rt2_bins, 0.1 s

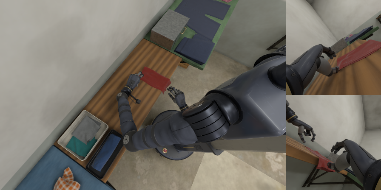R 302 30 33, 92 -1 -40, 40 0 92, 40, tips 15 19 124, 24 75 125, 6 75 125, -10 40 66, -21 39 59. L 497 162 50, 34 -64 -69, -32 61 -73, 36, tips 15 -22 124, 24 -73 125, 6 -73 125, -10 -40 66, -21 -39 60. Base. Camera 121 445 876, 29 -25 -92, -54 -84 7

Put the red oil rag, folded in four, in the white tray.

0 126 124 128 129 128 136 136 128 128 128 128 128 128 128 128 128 128 128 128 128 128 128 124 131 131 127 128 131 151 128 129 128 128 128 128 128 127 128 128 128 128 128 128 128 128 128 128
